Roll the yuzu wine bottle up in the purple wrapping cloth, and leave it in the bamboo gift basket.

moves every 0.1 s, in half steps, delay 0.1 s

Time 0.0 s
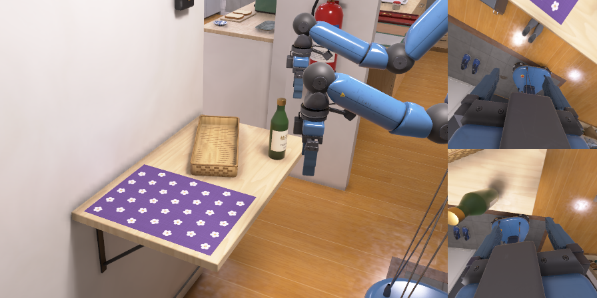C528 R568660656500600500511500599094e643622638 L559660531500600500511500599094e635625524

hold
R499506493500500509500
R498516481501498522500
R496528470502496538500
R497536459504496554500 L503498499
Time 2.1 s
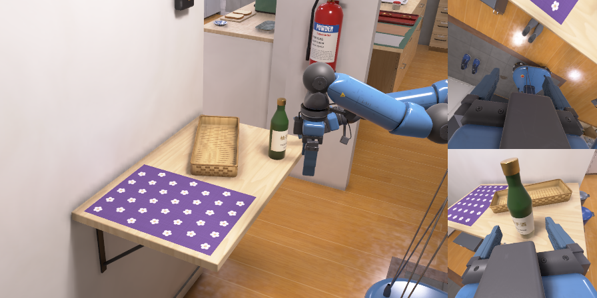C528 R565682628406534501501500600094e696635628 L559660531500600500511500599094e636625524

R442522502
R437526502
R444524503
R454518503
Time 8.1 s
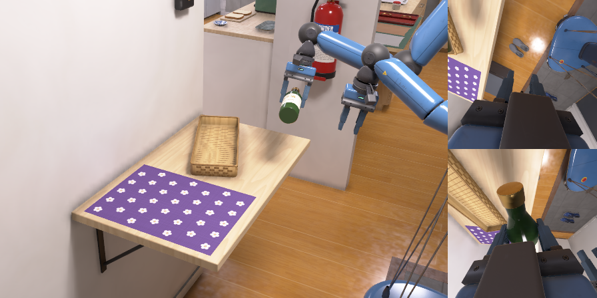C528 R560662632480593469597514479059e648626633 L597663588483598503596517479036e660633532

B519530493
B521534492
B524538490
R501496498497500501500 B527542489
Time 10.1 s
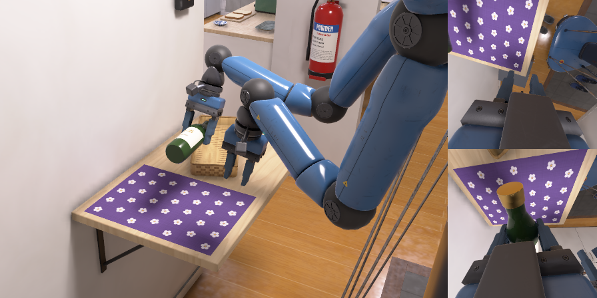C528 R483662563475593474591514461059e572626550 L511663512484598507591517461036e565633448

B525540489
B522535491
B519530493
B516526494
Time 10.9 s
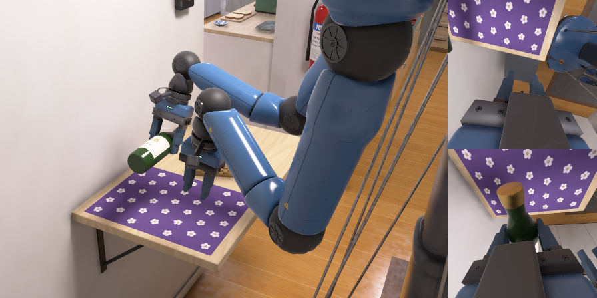C528 R463663549474593475589514457059e550626531 L489663498485599508589517457036e538633430

hold
hold
hold
hold
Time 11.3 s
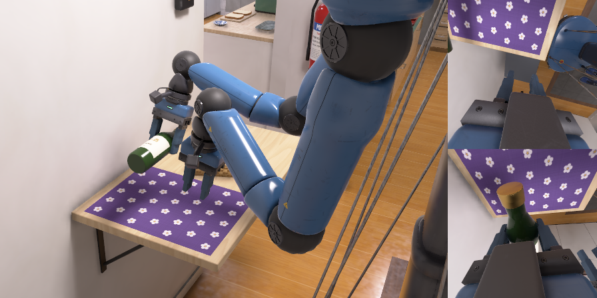C528 R464662550473593475589514457059e549626530 L490663498484598507589517457036e537633429

hold
hold
R501502498 L501504498
R504512500e500518500 L503516499e500518500
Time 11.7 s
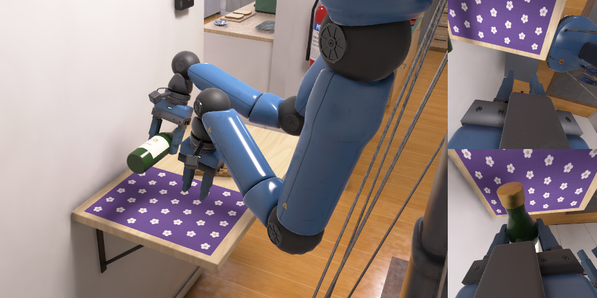C528 R463663549474593475589514457059e550626530 L489663498484598508589517457036e537633429

R504526500e499536502 L504532502e499536502
R502540501e500544500 L502542501e500544500
R500548500e500542500 L500550500e502542496
R500546500e500540500 L499550497e502542496
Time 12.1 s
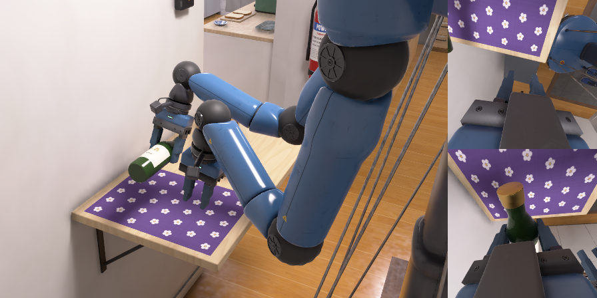C528 R464671550473593475589514457059e550632530 L489671498484598508589517457036e537639429

R501538498e500540500 L501542498e501540498
R501532498e500540500 L503536499e500540500
R503532499e499540502 L503534499e499540502
R502534501e499540502 L502536501e499540502
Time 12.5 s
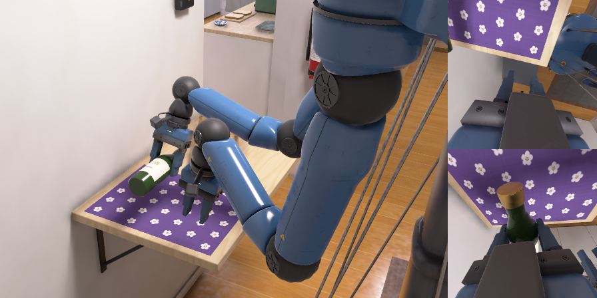C528 R464681549474593475589514457059e550641530 L489681498484598508589517457036e538648429

R500536500e500540500 L500540500e500540500
R501534498e500540500 L501540498e500540500
R501532498e500540500 L501536498e500540500
R501524498e497538501 L501526498e498538504
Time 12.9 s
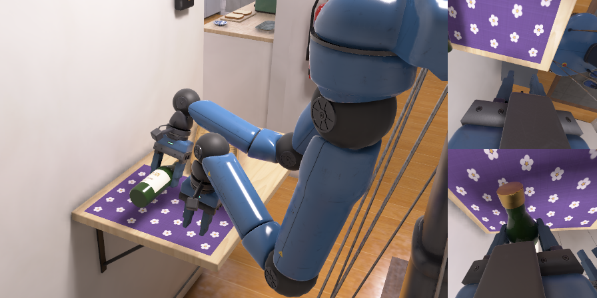C528 R464690550474593475589514457059e550650530 L489690498484599507589517457036e538657429

R503510499e497526501 L500514500e498526504
R502498501 L502504501
L503498499
hold
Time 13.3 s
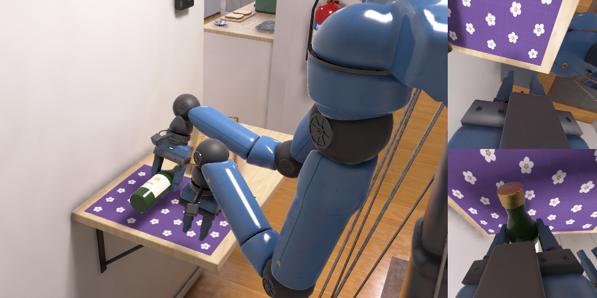C528 R464692550473593475589514457059e549656530 L489693498484598508589517457036e537663429

hold
R503498499
R506510507496500498500
R510522518495498496500
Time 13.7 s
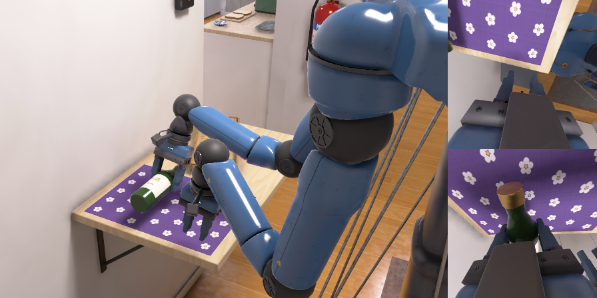C528 R464693550474593475589513457059e550656530 L489693498484598508589517457036e537663429

R514532526496498494500
R516536527496498494500
R513532519497498497500
R507524510
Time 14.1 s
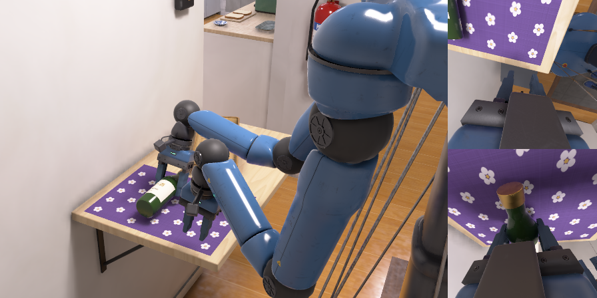C528 R467701555479594472591508458059e549655533 L489693498484598508589517457036e537663429

R503520503498500499500
R503516499
R503508499
hold
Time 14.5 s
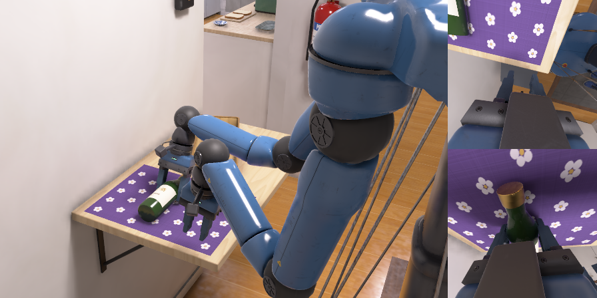C528 R467705556479594472591507458059e549655534 L489693498484598508589517457036e537663429

hold
hold
R503500499
R503500499501500498523
R501500498
